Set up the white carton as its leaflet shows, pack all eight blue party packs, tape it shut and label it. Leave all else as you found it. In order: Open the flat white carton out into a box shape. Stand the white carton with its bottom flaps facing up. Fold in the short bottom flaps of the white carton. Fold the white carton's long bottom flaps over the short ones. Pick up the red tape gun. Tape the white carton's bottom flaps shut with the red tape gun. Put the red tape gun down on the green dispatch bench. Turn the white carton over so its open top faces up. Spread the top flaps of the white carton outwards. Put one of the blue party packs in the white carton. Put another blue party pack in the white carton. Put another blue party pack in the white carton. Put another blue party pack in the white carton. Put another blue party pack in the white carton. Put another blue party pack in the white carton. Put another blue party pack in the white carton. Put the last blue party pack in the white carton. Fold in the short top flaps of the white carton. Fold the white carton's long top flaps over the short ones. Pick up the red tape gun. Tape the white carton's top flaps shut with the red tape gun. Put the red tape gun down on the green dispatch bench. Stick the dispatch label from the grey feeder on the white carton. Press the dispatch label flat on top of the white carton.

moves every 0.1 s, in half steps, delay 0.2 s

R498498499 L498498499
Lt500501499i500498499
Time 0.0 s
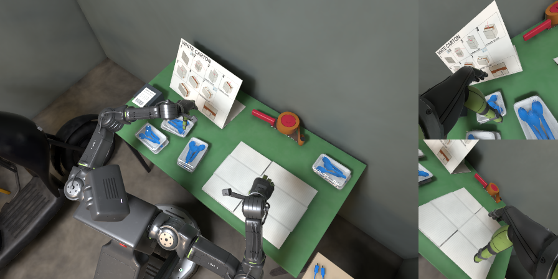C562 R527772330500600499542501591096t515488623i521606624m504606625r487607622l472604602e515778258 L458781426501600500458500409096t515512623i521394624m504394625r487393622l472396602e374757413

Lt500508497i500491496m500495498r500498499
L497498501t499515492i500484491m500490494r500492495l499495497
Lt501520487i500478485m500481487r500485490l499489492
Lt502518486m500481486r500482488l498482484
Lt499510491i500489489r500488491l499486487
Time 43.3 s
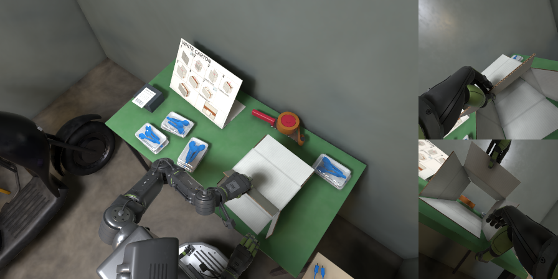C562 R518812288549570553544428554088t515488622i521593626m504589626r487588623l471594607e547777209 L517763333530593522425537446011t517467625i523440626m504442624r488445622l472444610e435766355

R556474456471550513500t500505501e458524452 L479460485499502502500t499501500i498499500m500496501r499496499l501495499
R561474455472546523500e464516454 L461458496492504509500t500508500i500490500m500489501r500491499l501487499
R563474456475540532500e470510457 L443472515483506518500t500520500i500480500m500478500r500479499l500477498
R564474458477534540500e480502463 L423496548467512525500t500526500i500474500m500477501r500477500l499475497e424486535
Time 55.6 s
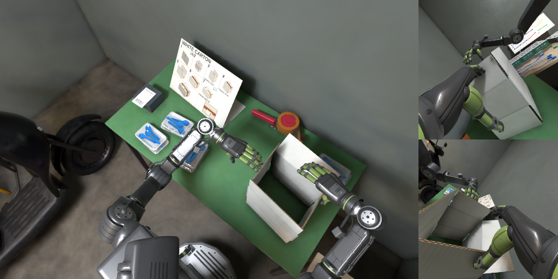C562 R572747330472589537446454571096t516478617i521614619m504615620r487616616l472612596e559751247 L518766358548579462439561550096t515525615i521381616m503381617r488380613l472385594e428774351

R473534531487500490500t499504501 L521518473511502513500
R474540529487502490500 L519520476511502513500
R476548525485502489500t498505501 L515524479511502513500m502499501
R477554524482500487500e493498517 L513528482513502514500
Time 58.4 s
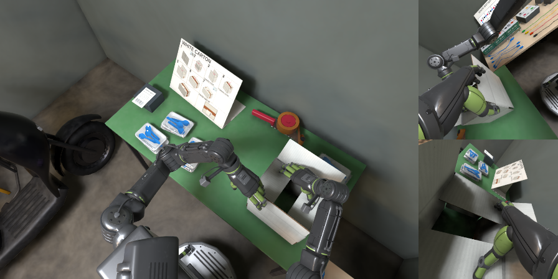C562 R566774336501600500439500580096t514463605i521632605m504633606r487631604l470623586e556750254 L514746320502600498424502565095t515494625i521384618m504383618r488394621l472397603e446748360

Rt504496495m500493504 L510510476i500514503m500512502r500504500l500503501e509494496
Rt503496496m500493504 L502502492500500500500i500512501m500512500r500505500l500508503
Li500509500m500511500
Rm500493504 Li500509499m500512500r500504500
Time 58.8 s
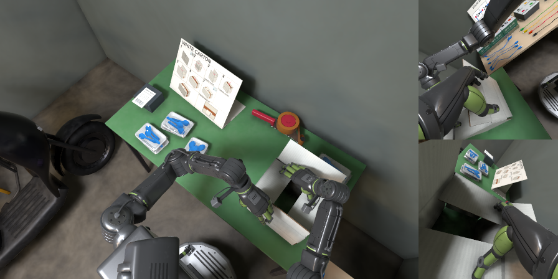C562 R567774336501600500439500579096t515463605i521630607m504632607r487631604l470623586e556750254 L520751309499600501424498565078t515492625i521400626m504397625r488408621l472404607e453748356

Rt502497497 Lt500493499i500501500m500501500r500497500l500497499
Lt501480498i500505501m500502500
Rm499494503 Lt500499500i500502500m500501500r500501500l500501500
R501510494 L502498497500498500500t500492500i500510500m500508500l500503501
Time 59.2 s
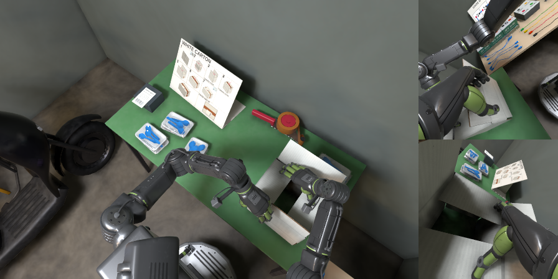C562 R567774336501600500439500579096t516462605i521630607m504630608r487631604l470623585e556750254 L520751309499600501424498565066t515491625i521411626m504410625r488413622l472411609e453748356

R501514494t501497498 L514498487500494500500t499512501i500502499m500505500e504484505
R501518494t501498498 L527498478500488500500e511472504
L530498476500486500500
Rt501498498 L533498475500486500500
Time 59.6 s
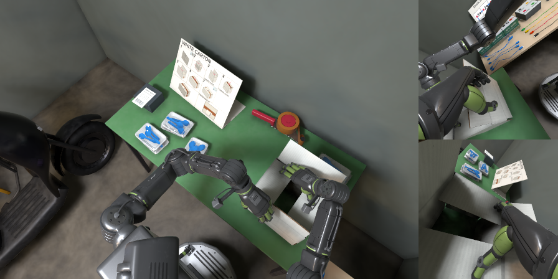C562 R567775336501600500439500579096t516462605i521630607m504630609r487631604l470624585e556750254 L521751308499600501423498564052t515482625i520417626m504414625r488413622l472412609e454746356

Rt501498499m500496502 L530500476500486500500
Rt501499499 L530498485501488498500
L534498513
Rt500499500 L538500538
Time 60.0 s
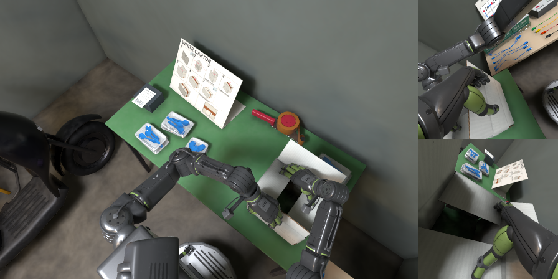C562 R567775336501600500439500579096t516463605i521630607m504629609r487631604l470624585e555750254 L528751303498600501417498556062t514491625i521414625m504414625r488414622l472412609e459743354

Rm500497502 L537508545
L531514541
Rt502499500 L527522537500498500500l495499500
Rt503499499 L525530533l494499500
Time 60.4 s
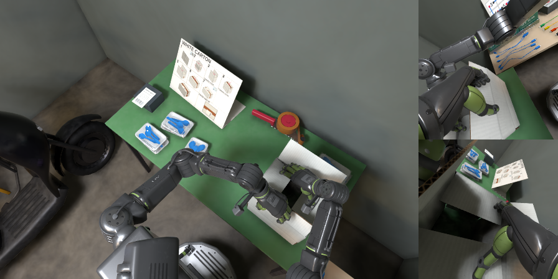C562 R567775336501600500439501579096t513463605i521630607m503629609r487631604l470624585e555750254 L536752308499600501416499554062t514491625i521414625m504414625r488414622l476413609e461742353

Rt504499499m502499501 L521536528
R501504494m503499501 L516538523l494499500
R503482495t504500498 L512536519l495500500
R504452498m503500501 L508532514l499500500
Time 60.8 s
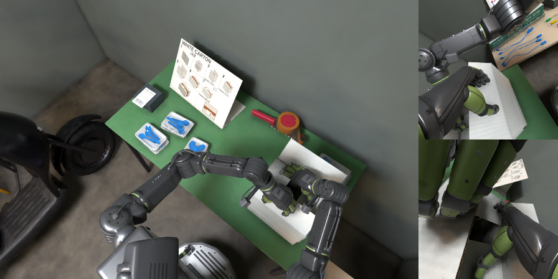C562 R567775336501600500439501580096t513463606i521630607m502629609r487631604l470624585e555750254 L541757315499600500416499554062t514491625i521414625m504414625r488414621l474412609e460743352

R504420500t501499498 L502522508r498500500l502500500
R508396502502506501500t499505505i500491507m500492507r500491507l502492508
R521394496504522500500t499512510i500488510m499488510r500488510l502489511 L495506501r498499501
R536408493508538502500i500488509m498487509r500488510l502488511 L495506501
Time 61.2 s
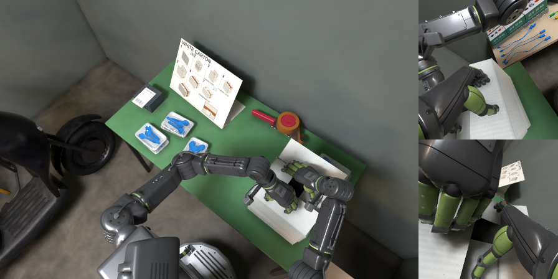C562 R568766336501600500439501580096t516464606i521630607m506629610r487631604l470624585e556745256 L544762317500600501415500553062t515491625i521414625m504414625r488414621l471411609e460745352

R551430500512552503500t500509507i500488508m499487508r500488508l500488509 L498512503l500501500
R562454513512558503500t500505504i500488508m499487507r500487508l500487509 L500518504
R569480533512560503500t500504503i500490507m500488505r500487506l500488507 L501520505
R570494550513560501500t500504503i500489506m500489503r500488504l500490505 L499520506
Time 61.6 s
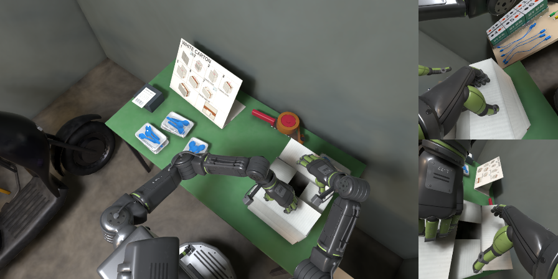C562 R577746336500600506467494594096t515476616i521615618m504613621r487616617l473605602e560736254 L544763318500600501415500553062t515491625i521414625m504414625r487413622l473412609e460746352

R564502556513556501500t500505503i500486503m500489501r500489501l500492503 L499518506
R557506554512550500500t500508504i500487502m500488500r500487500l500497501 L497518505
R543506541509538501500t500512505i500488500m500488500r500488500l500497501 L497518505m499500501
R528504528507526500500t500513504i500496500m500495500r500494500 L497518505r501500500
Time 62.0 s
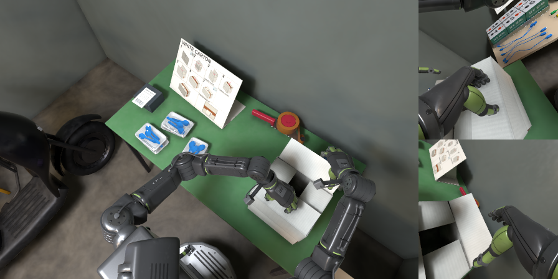C562 R591745345502599513505487599096t515481620i521602625m504600625r487602622l473594608e559735257 L545765319500600500415500553062t515491625i521414625m505414625r487414622l473412609e460747352

R513502514t500511502i500496500m500496500r500496500
Rt500508501i500497500r500498500 L496512502m498500501
R498498499t500505501i500499500m500499500 Li501500500
Rt500509501i500495500m500496500 Lt501501499
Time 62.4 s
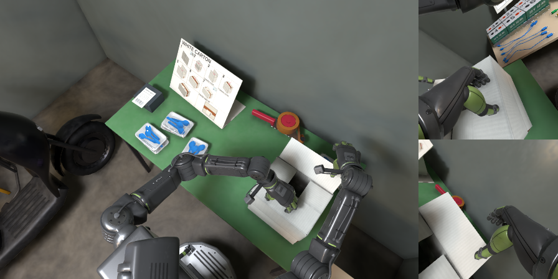C562 R598746352504598517525483595081t515495625i521592626m504590625r487591621l473591608e557733261 L545766319500600500415500553062t514491625i521414625m505414625r487414622l473412609e459747352

Rt500503500i500499500m500499500 Lm499500501
Rt500500499
Rt500499499m500502500 Lm499500502
Rt500501499
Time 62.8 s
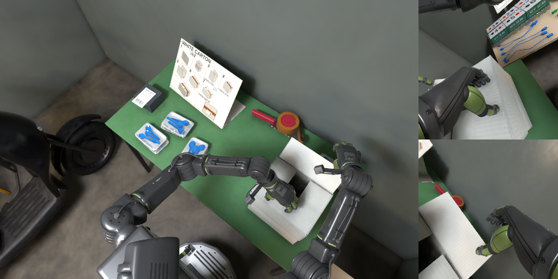C562 R598746352505598517525482595069t515503626i521587626m504587625r487590621l473591609e557733261 L545766319500600500415500553062t515492624i521415625m504415625r487414622l473412609e459747351

R498504499t500504500 Li500500501
R505522499500502500500t500508501i500496500m500498500 L495516501
R510544499t500501500i500501500m501500500 L495520501m500499501
R505564499t500500499i500501500m500501500
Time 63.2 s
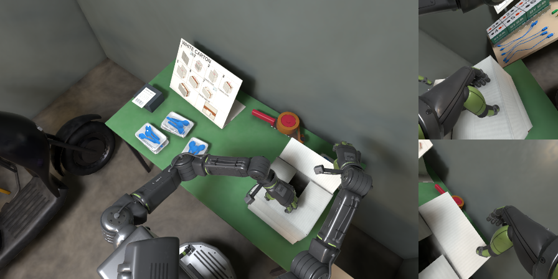C562 R598746352505598517525482595070t515503624i521588626m504589625r487589621l473591609e557733261 L545766319501600500415501553063t515492624i521414625m503415625r487414622l473412609e459748351

R496568495t500498499m500501500 Li499500499m500498501
R486552485
R474522473e511536462
R463492460499498502500 Lt499499501
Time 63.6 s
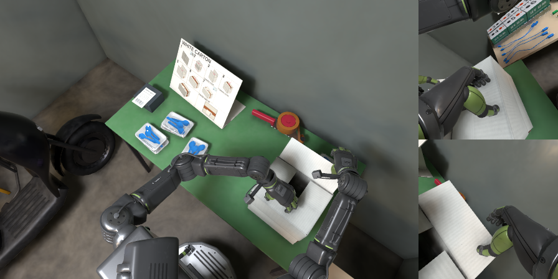C562 R599759351505598517526482595068t515505624i521588626m504589625r487589621l473591609e556740259 L545766319501600499415502553063t515493624i522414626m504415625r487414622l473412609e459748351

R456468453 Lm500498502
R457462454496500502500 Lm500497502
R461472459495500501500i501496500
R462480462495498501500i501494500
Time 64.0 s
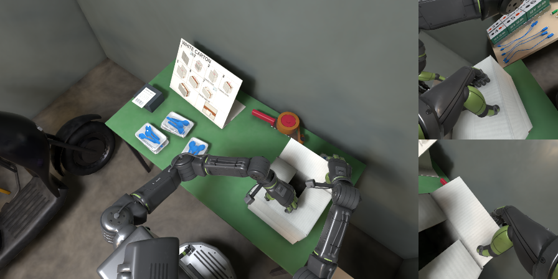C562 R593758344505598517526482595070t515505624i520592625m504589625r487589621l473591609e559747249 L545766319501600500415501553063t516493624i521415625m504416625r487414622l473412609e459748351

R463488460494498503500i501493501 Lm499496502
R463494460494498503500 Lt498498500
R464498463i501494501 Lt497498500
R466502466495500501500i501494500 Lm498495502
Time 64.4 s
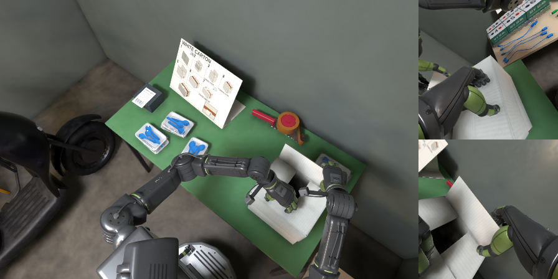C562 R585752335504599515526484595070t515505624i521591625m504589625r487589621l473591609e561748243 L545766319501600500415500553063t516493625i520415625m505416625r487414622l473412609e460748351

R469504470494500503500t500503500i500498500r500494500l500495501
R472508472492498502500t500511500i500496500m500497500
R475512476492498502500t501519499i500492500m500495499
R476516481492500502500t501526497i500486500m500493499 Lt497498499
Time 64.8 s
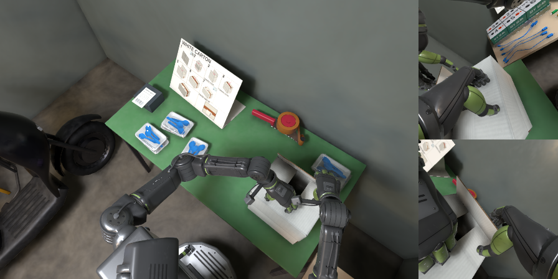C562 R578753327503599512527488596068t515505624i521588625m504589625r487588621l473590609e562751237 L545766319501600500415500553063t516493625i520415625m504415625r487414622l473412609e460748351

R479520485492500502500t501519497 Lm499494502
R480524486492500502500i500485499m500492500r500498500l500498500
R483528485491500504500t500500501i500489499m500493500r500491500l500491500 Li501500501
R487532490489498503500t499493502i500492499m500495500r500490500l500490500
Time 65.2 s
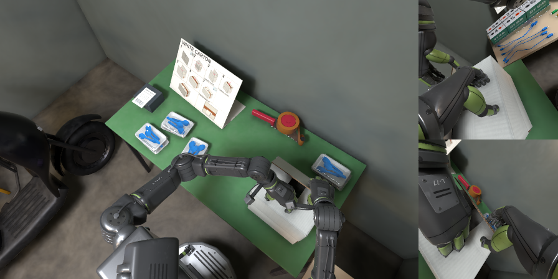C562 R574756323502600506527494596039t516530622i521584626m504582624r487584621l473586610e562753235 L545766319501600500415501553062t514492624i520415625m504415625r487414622l473412609e459748351

R490538494489498503500t499494502i500493500m500497501r500493500l499494500 Lm498494503
R494544499492500502500t500499501i500493500m500497501 Lt501500500
R497534501495500501500t500501500m500498500 L495512501t502508501i500492500m498487502r500493499l500494499
R501500503t500497501i501498500m500501500r500502500l500502500 L491494499t502509501i500491500m498487501
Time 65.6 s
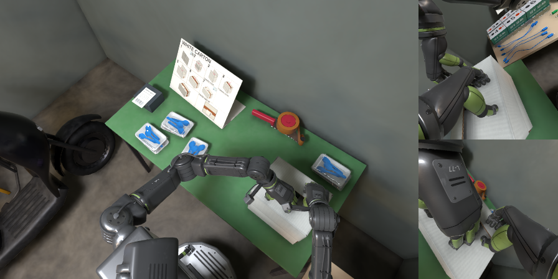C562 R571762320500600500526500596035t516527623i520578625m504576625r487575622l473576610e561755234 L545766319501600500415501553062t513491624i521414626m504414625r487414622l473412609e459748351

R504462505497500501500t499489501i501503500m500505500r500506500l500505500 L490468494i500493499m499487500
R508430510t499485501i500506500m500507500r500507500l500507500 L489436487i500498500m499490499r500498500l500498499
R511412513i500507500 L483414481m500495499
R512404519t500492500i500505500 L480404479m501503499
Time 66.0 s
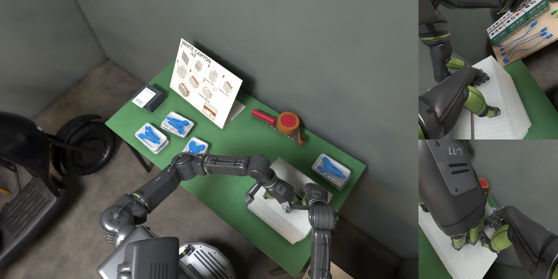C562 R571763321499600497526503596036t515525624i521575625m504576625r487576622l472578610e561754235 L544763319500600500415500553079t515499625i521407626m502403627r487407621l473407608e460746352

R512408519t500497500 L480408479m502508500l500499500
R509428517i500500501 L482428483m501508500
R506452510i500499500 L487454490m501505500
R501476505 L493478496
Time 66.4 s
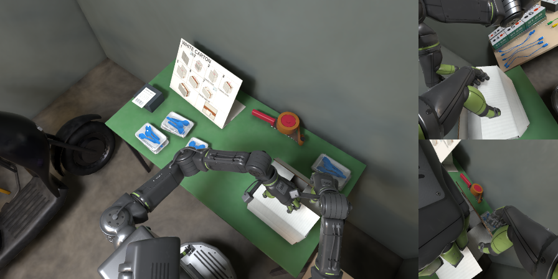C562 R574744325499600497526503596055t515512625i521582625m504581625r487581622l472584610e563742244 L542745315499600501415499553081t515500625i521406626m503402626r487407621l472405607e463736352

hold
Rt500501500
L496498500
hold
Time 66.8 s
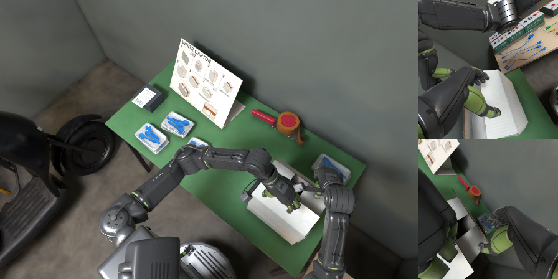C562 R575738326499600497526503596054t515512625i521581625m504581625r487581622l472584610e563737247 L540739314499600501415498553078t515500625i521406626m504407626r487407621l473405607e465732352

hold
L495498501
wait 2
R487480495501496505500t500498500i500502500m500503500r500503500l500502500 L483502518501492498500t500499500m500502500r500503500l500502501
R474460489505490512500t500486500i500514500m500515500r500515500l501510498 L467506541501482498500t500490500i500510500m500512500r500512500l500511502
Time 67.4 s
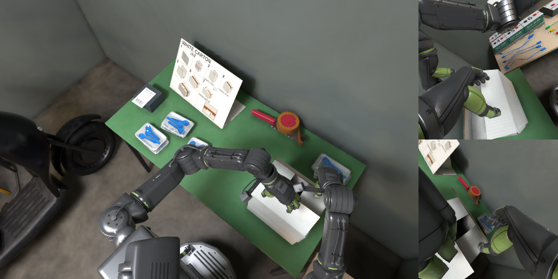C562 R575738326499600497526503596054t515512625i521581625m504581625r487581622l472584610e563737247 L540739314499600501415498553078t515500625i521406626m504407626r487407621l473405607e464732352

R458436485509482519500t500476498i500520500m500524500r500523500l500521492 L450508566504472498500r500512500l500511502
R447422483512478528500t500469493i500530493m500531494r500532493l499526486e506466501 L436512581505466496500t500490500i500509500m500512500r500512500l500507501
R442410480511476532500t501470489i500533484m500536483r500533485l498528479e511452493 L430514591505462496500t500491500i500509500m500505500r500505500l500504500e408518550
R441406475513474533500t499474485m500526484e510450492 L428514595505460496500t500498500i500504500m500504500r500503500l500504500e408518543
